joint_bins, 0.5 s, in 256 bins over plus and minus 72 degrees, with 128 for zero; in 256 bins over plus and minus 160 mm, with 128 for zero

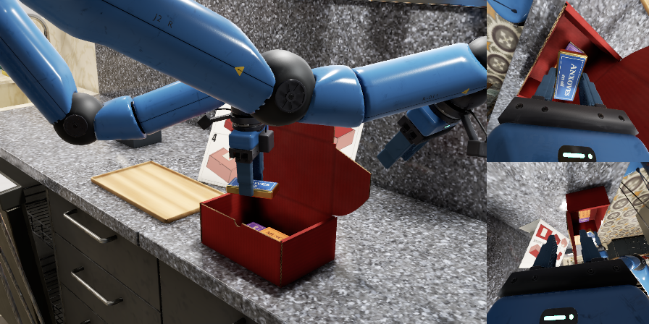R joints 17 53 47 37 -112 -105, 667 -264 259, -7 61 -79, -99 -14 -1, 45. L joints -27 25 84 -3 -107 -29, 539 -9 147, 6 2 -100, 82 57 7, 45. Torso joints 845. Base. Camera -51 -875 576, 52 78 -34, 83 -55 0

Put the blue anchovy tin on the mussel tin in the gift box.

128 128 128 128 128 128 122 122 143 101 131 136 100 97 128 128 128 128
